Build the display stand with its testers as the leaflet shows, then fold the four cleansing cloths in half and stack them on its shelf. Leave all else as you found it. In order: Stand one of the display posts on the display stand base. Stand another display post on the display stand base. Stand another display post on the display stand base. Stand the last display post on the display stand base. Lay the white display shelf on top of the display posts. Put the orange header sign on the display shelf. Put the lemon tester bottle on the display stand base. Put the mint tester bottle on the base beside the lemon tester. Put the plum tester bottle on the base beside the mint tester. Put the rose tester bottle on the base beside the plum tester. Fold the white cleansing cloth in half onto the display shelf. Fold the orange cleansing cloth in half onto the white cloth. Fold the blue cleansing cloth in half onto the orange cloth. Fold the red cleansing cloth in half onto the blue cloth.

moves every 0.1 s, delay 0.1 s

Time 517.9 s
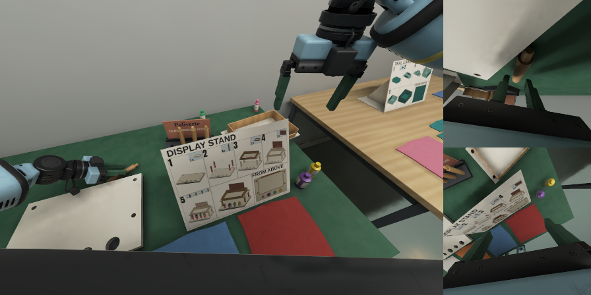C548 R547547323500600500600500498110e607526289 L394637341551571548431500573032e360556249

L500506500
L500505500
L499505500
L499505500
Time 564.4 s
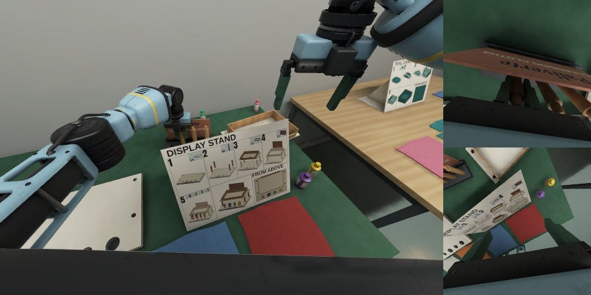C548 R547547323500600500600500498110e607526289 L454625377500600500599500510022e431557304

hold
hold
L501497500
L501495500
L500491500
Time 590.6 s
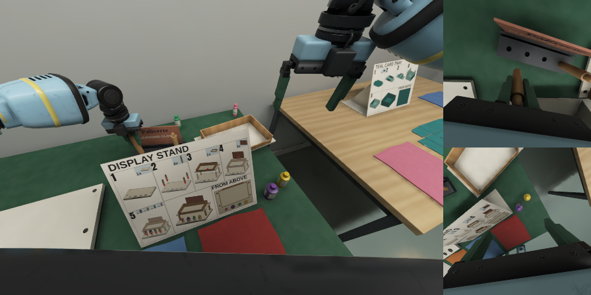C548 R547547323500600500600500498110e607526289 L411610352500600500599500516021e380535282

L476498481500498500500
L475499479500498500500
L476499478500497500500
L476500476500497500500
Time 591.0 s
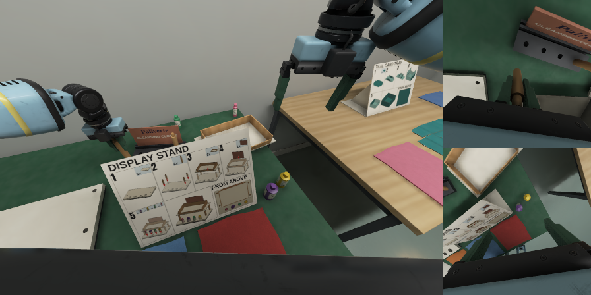C548 R547548323500600500600500498110e607526289 L400609344500600500598500520021e371536272

L476500475500497500500e482501474
L476500474500497500500e483501473
L477500474500497500500e484504472
L477501473499497500500e485506471
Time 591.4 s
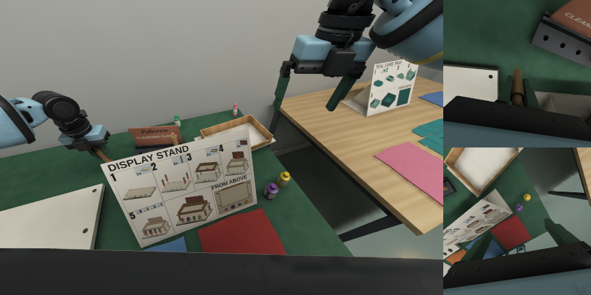C548 R547547323500600500600500498110e607526289 L390609333500600500597500524021e363536260

L477501473499497500500e486504469
L477501473500497500500
L479501475500497500500
L482501479500497500500
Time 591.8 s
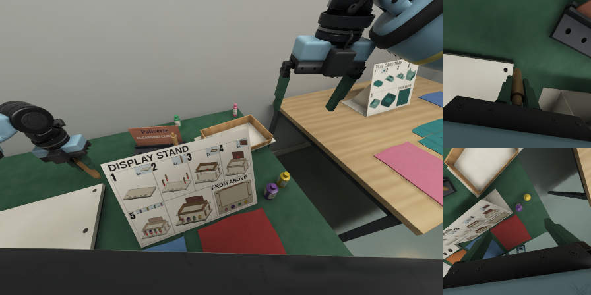C548 R547548323500600500600500498110e607526289 L380609321500600500596500529021e358540247

L487500485
L493500492
hold
hold
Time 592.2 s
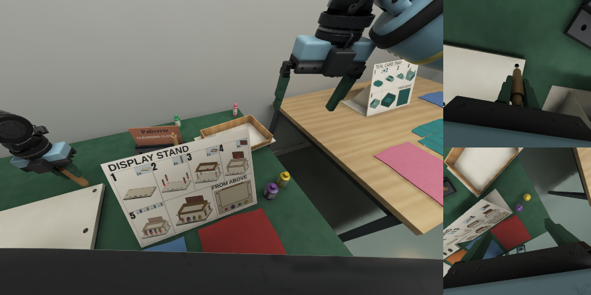C548 R547547323500600500600500498110e607526289 L375610316500600500595500531021e357541242

hold
L500503500
L500506501
L501509501
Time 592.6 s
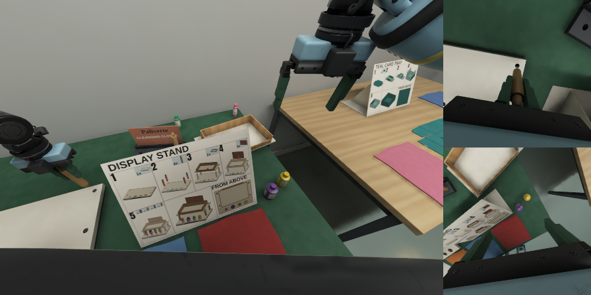C548 R547547323500600500600500498110e607526289 L375611316500600500595500531021e357541242

L501511501
L501513500
L501512500
L500510500
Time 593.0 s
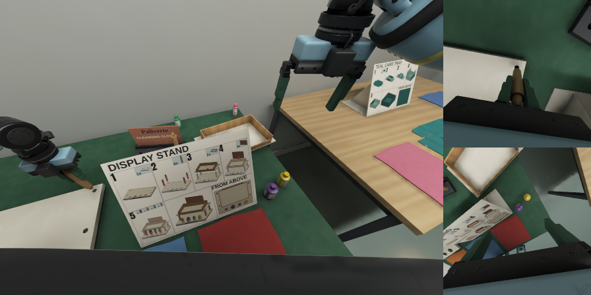C548 R547547323500600500600500498110e607526289 L376616316500600500595500531021e357542243

L500507500
L500503500
hold
L500500500
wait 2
L500502500
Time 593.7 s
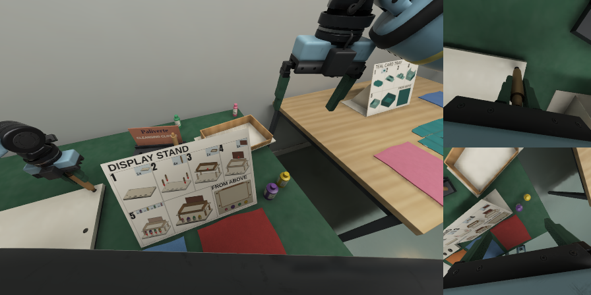C548 R547547323500600500600500498110e607526289 L376618316500600500595500531021e357542244

L500504500
L500506500
L500506501500499500500
L500506500
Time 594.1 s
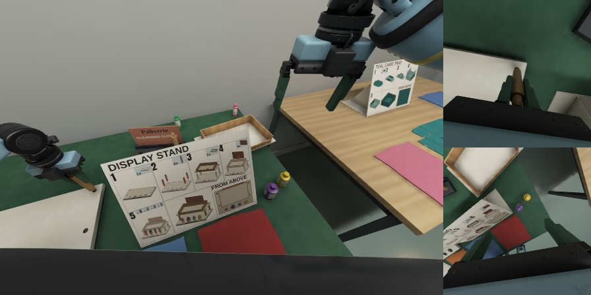C548 R547547323500600500600500498110e607526289 L376620316500600500595500531021e357542244

L500505500
L500505500
L500505500
L501506500
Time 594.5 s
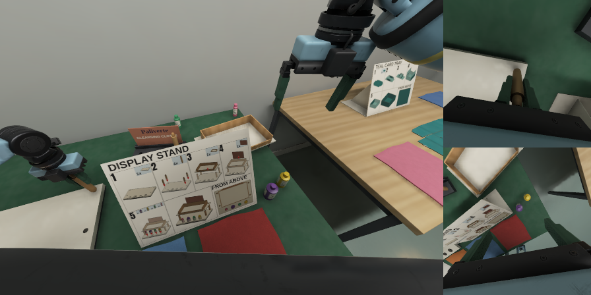C548 R547547323500600500600500498110e607526289 L376622316500600500595500532021e357543245

L501506500
L500505500
L500505500
L500508500
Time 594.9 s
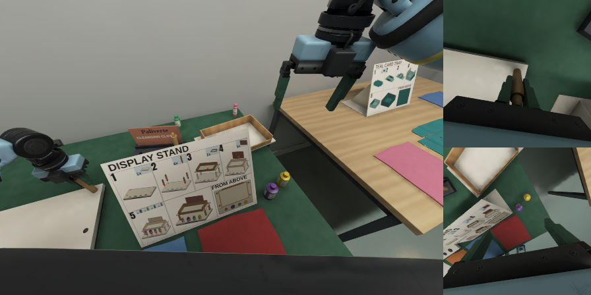C548 R547547324500600500600500498110e607526289 L375624316500600500595500532021e357543246

L500500500
hold
hold
hold
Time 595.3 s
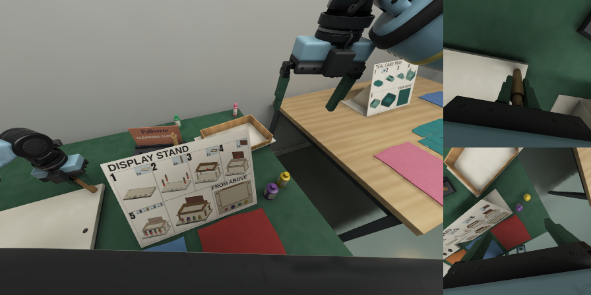C548 R547547323500600500600500498110e607526289 L376624316500600500595500532021e357543245

L500500500500500500500
hold
L500501500
L500502500
L500504500
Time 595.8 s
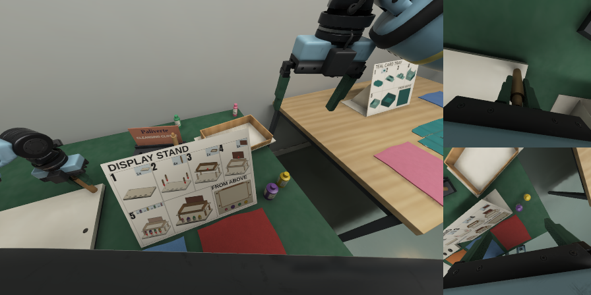C548 R547547323500600500600500498110e607526289 L376624316500600500595500532021e357543245

L500505500
L500506500
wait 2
L500504500
L500503500
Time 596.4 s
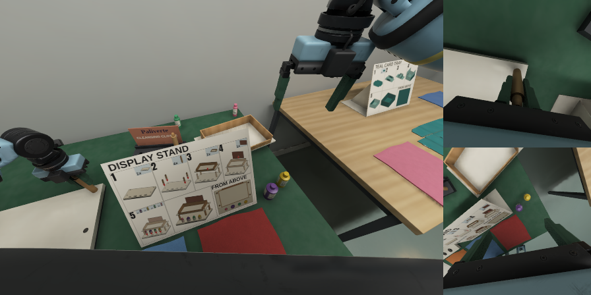C548 R547548324500600500600500498110e607526289 L375624316500600500595500532021e357543246

L500502500
L500501500500500500525
hold
hold
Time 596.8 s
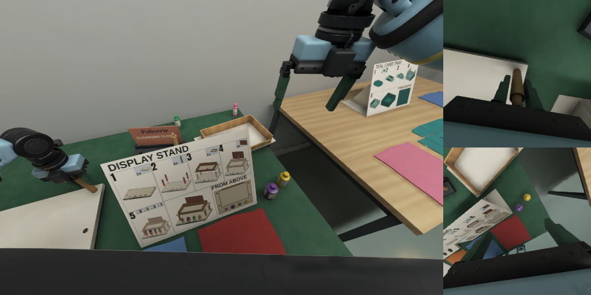C548 R547547323500600500600500498110e607526289 L376624316500600499595501532044e357543245

hold
hold
hold
L500493500
L500484500
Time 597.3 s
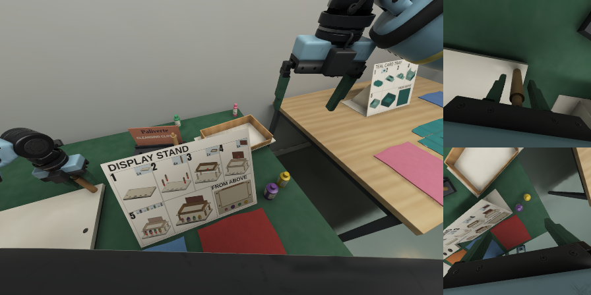C548 R547547323500600500600500498110e607526289 L376623316500600500595500532046e357543245

L500474500
L500469499
L500465500
L500465500
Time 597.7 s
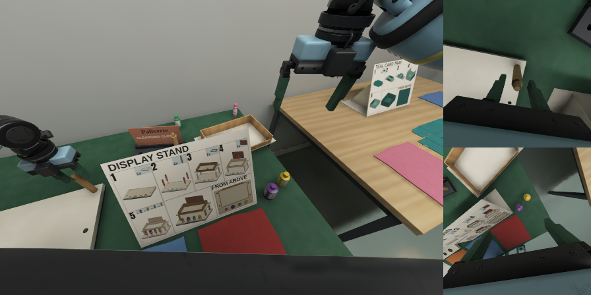C548 R547547323500600500600500498110e607526289 L376610316500600500595500532046e357542242

L501466501
L505468503
L516473512500502500500
L527480520500503500500e508485527
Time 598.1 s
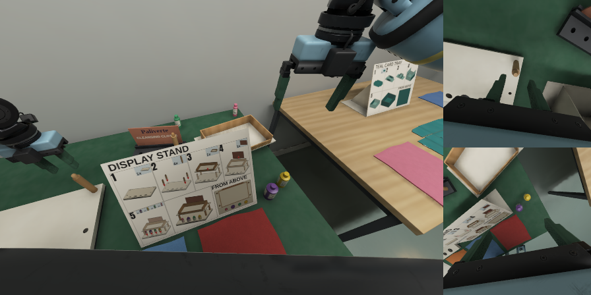C548 R547547323500600500600500498110e607526289 L379596318500600500595500531046e357539244

L534490525500503500500
L538496528500503500500
L539500528499504500500
L539499528500504500500
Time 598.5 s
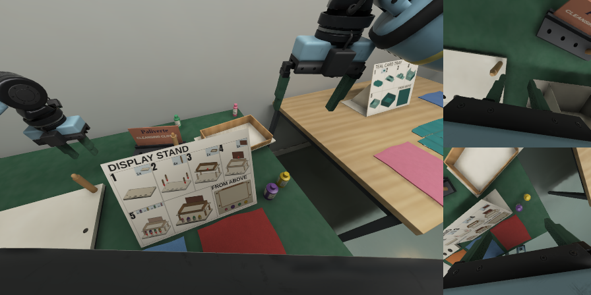C548 R547548324500600500600500498110e607526289 L394594330500600499597500526046e363534259

L539500528501503500500
L539500528500503500500e525491536
L539500528500504500500e527490534
L538499529501504500500
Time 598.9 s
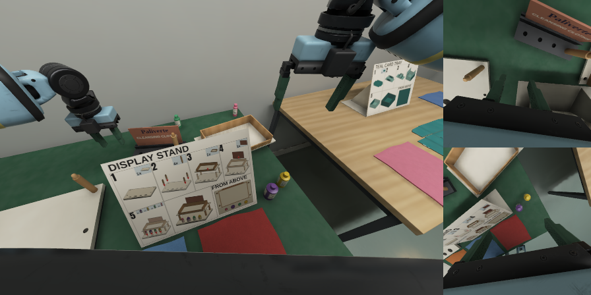C548 R547547323500600500600500498110e607526289 L411594342500600499598500521046e374530275

L538499528500503499500
L539499529500503499500
L539499528501504500500
L540500529501504500500
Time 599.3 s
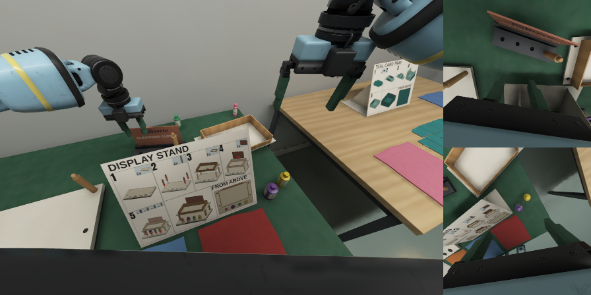C548 R547547323500600500600500498110e607526289 L428593354500600499599500515046e388530288

L539500528501503500500e540500526
L537501527501503500500e542500524
L531506524501503500500
L524513518
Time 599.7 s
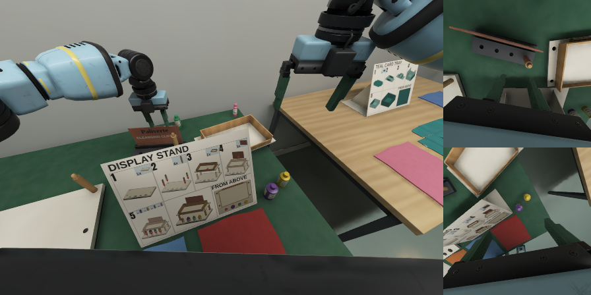C548 R547548324500600500600500498110e607526289 L444595366500600500599500511046e405531299

L514515511
L507512506
hold
L500502500
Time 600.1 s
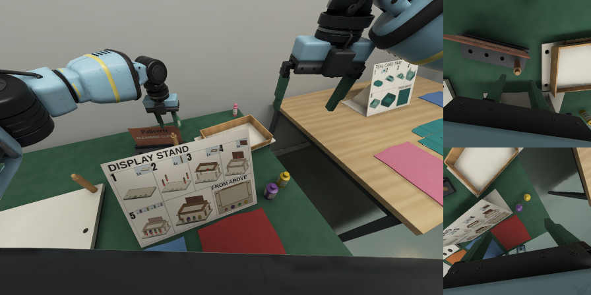C548 R547548324500600500600500498110e607526289 L448600369500600500599500511046e411534301

hold
L500500500
L500501500
L501506501
L501513501
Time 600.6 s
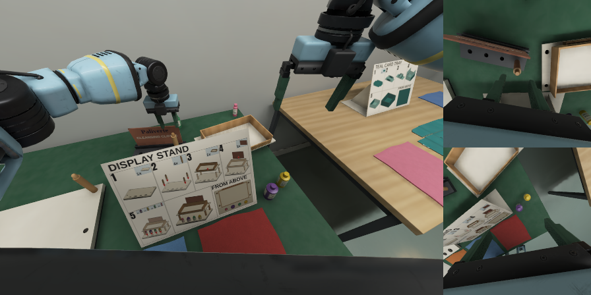C548 R547548324500600500600500498110e607526289 L448600369500600500599500511046e411535301

L501521501499501500500
L500527501
L500529501
L500529501e505512502
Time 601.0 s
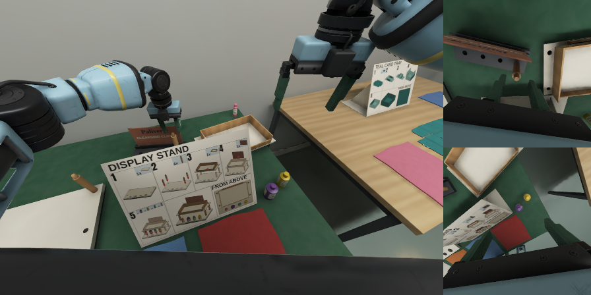C548 R547548324500600500600500498110e607526289 L448610369500600499600500510046e412541302

L500529501
L500528500
L500524500
L499516500
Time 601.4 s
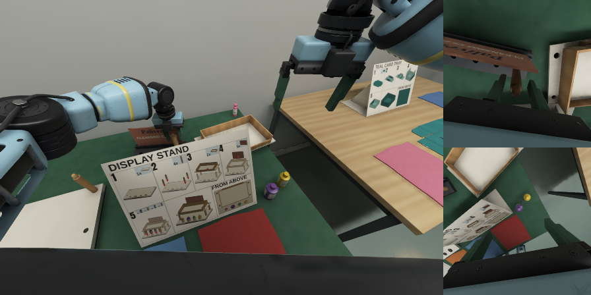C548 R547548324500600500600500498110e607526289 L448622369500600499600500510046e415547303

L500508500
hold
hold
L500500500500500501460
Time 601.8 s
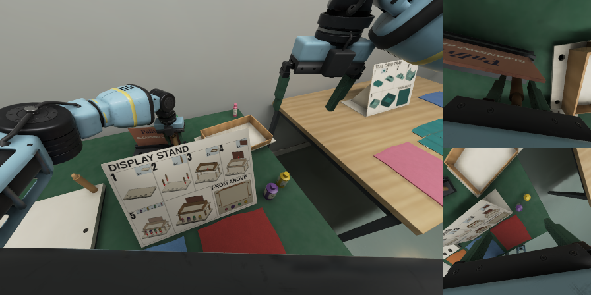C548 R547548324500600500600500498110e607526289 L448625369500600500600500510046e415548303

L500500500500500501460
L500500500500500500462
hold
hold
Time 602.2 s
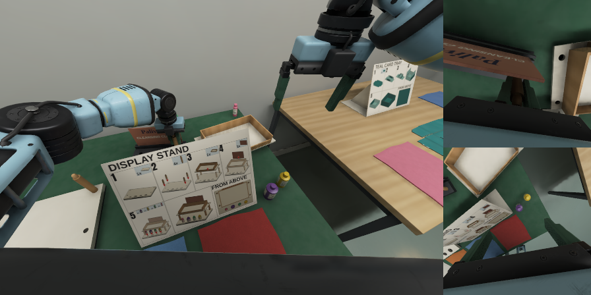C548 R547548324500600500600500498110e607526289 L448625369500600500600500510021e415548303

hold
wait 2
L500497500
L500494500
L500489500
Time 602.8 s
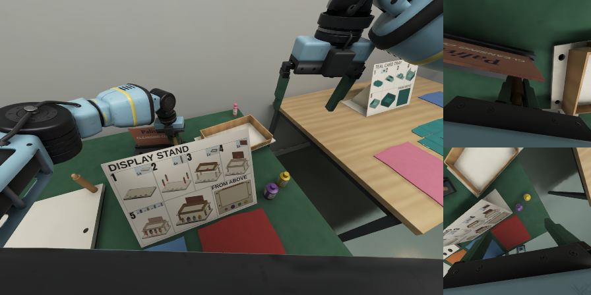C548 R547548324500600500600500498110e607526289 L448624369500600500600500510021e415547303

L500486500
L500485500
L500486500
L500486500
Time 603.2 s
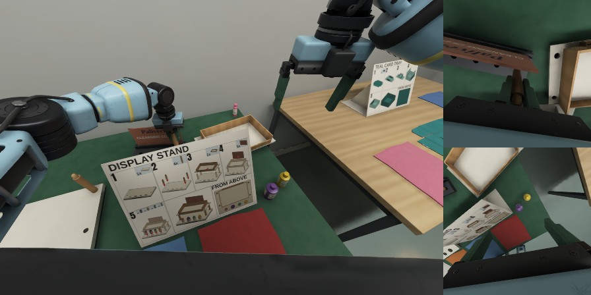C548 R547548324500600500600500498110e607526289 L448618369500600500600500510021e414544303

L500486500
L500488499
L500492499
L500495500
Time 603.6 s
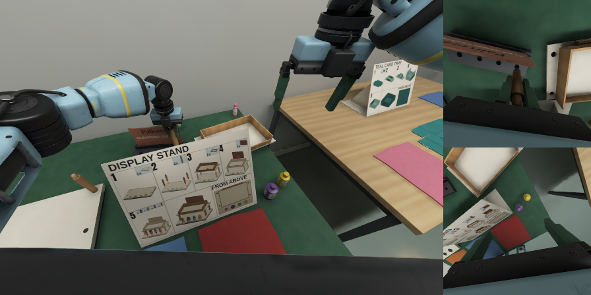C548 R547548324500600500600500498110e607526289 L448613369500600500600500510021e413542302

hold
hold
hold
L494500497500499500500e494495498
L486499493
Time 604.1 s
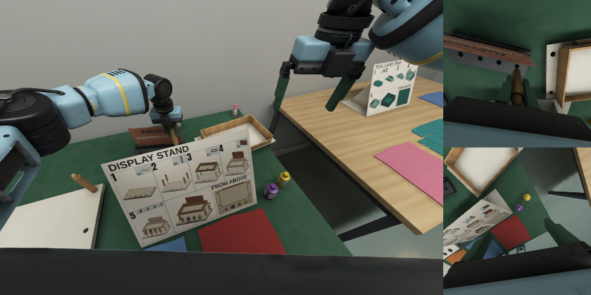C548 R547548324500600500600500498110e607526289 L448612369500600500600500510021e412541302

L477498489500499500500
L471497486500498500500
L468497485500498500500
L468497484500498500500
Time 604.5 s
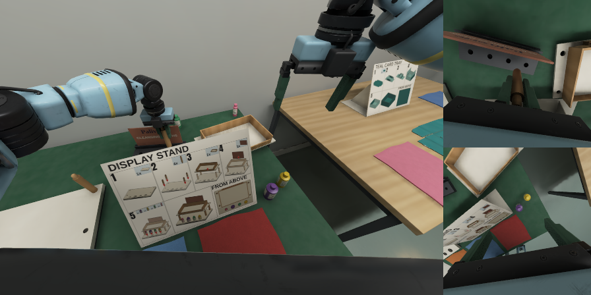C548 R547548324500600500600500498110e607526289 L438611364500600500599500512021e400539297

L469497484500498500500e472494484
L468497485500498500500e474494483
L468497485499498500500e476496483
L469497485499498500500
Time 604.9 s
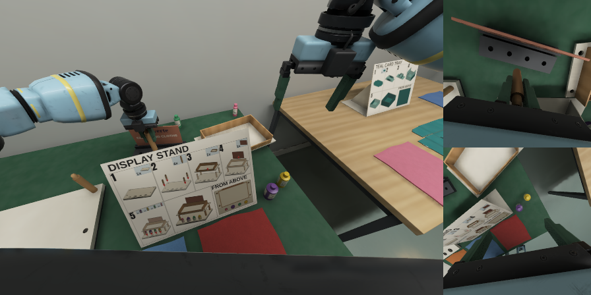C548 R547548324500600500600500498110e607526289 L424610358500600500599500515021e388537289

L469498484500498500500
L468496485500498500500
L468497484500498500500
L469497485500498500500
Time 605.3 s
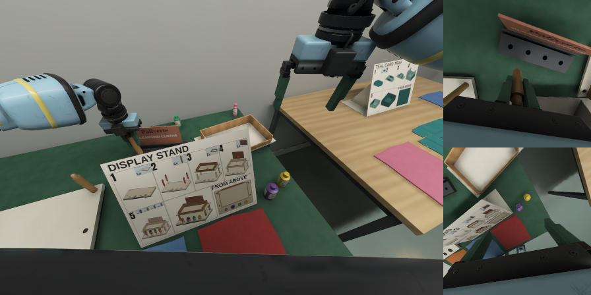C548 R547547323500600500600500498110e607526289 L410609351500600500598500518021e378537280

L469497485500498500500e482498480
L468497485500498500500e483497479
L470497482500498500500
L473497480500498500500
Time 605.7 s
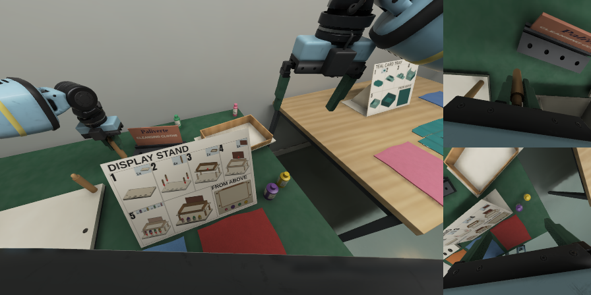C548 R547547324500600500600500498110e607526289 L396607344500600501598500521021e370536271

L480499474499498500500
L487499469499497500500
L496499466500497500500
L502499465500498500500
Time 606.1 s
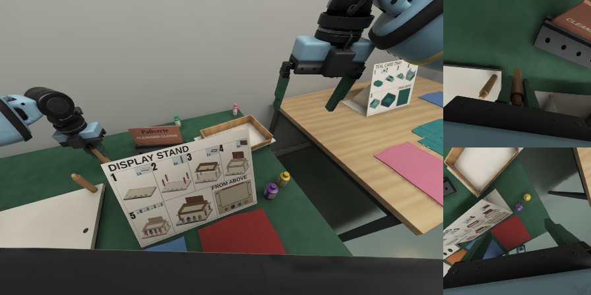C548 R547548324500600500600500498110e607526289 L389607333500600500597500525021e363538259

L505500465500498500500
L506501466499498500500
L506501465499497500500
L506500466
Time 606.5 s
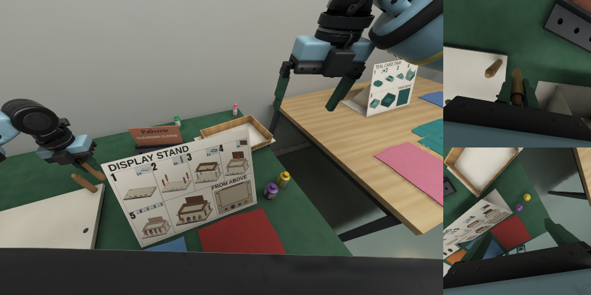C548 R547548324500600500600500498110e607526289 L391607318500600500596500528021e358540247

L505501464500498499500
L503501465500498499500
L501502467
L499502469
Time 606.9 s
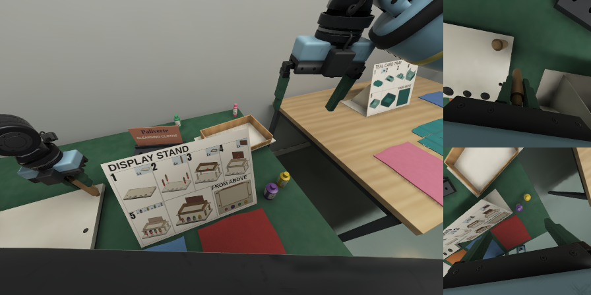C548 R547548324500600500600500498110e607526289 L393607303500600501595500531021e355544233

L497503470
L496504470e500511468
L495504470e501514466
L495503471
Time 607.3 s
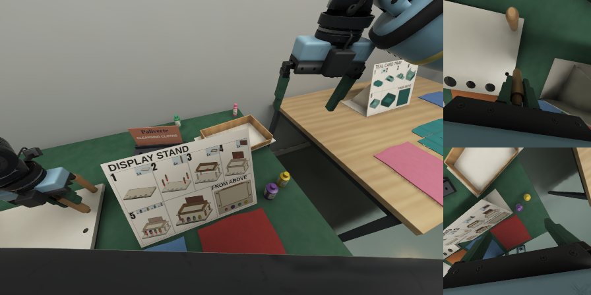C548 R547547323500600500600500498110e607526289 L391608289500600500595500531021e354548219

L496502476
L498503483
L499501491
hold
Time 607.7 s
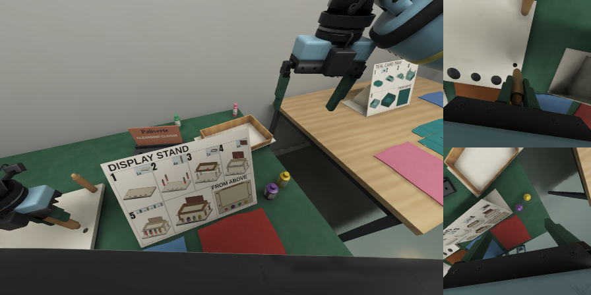C548 R547547323500600500600500498110e607526289 L390609280500600500595500531021e355551210

L500500500
hold
hold
L499503501
L498506501
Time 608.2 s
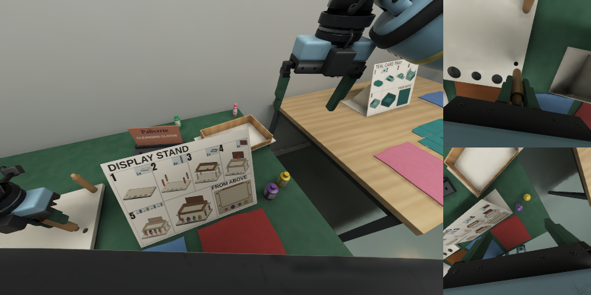C548 R547547323500600500600500498110e607526289 L390609280500600500595500531021e355551210

L498509502
L497511502
L497513502
L498513502
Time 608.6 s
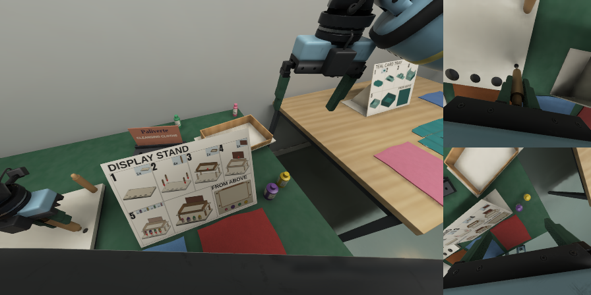C548 R547547323500600500600500498110e607526289 L388613281500600500595500531021e355550211

L500510501
L500507500
L500504500
hold
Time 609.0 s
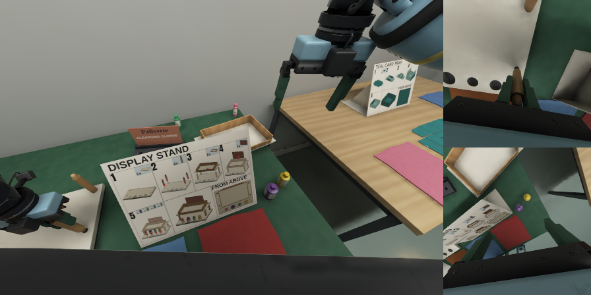C548 R547547323500600500600500498110e607526289 L388617281500600500595500531021e355550212

hold
hold
L500501500
L500503500
L500505501
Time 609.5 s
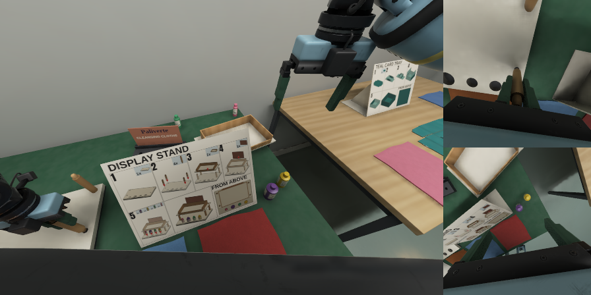C548 R547547323500600500600500498110e607526289 L388618281500600500595500531021e355550212

L500505501
L500505500
L500505499
L500505500e501503500
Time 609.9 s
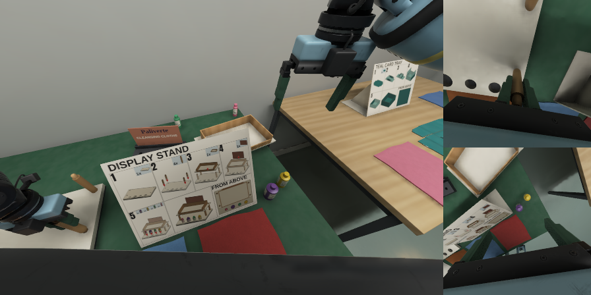C548 R547547323500600500600500498110e607526289 L388620281500600500595500531021e355549213

L500505500
L500505500500499500500
L500506500
L500505500
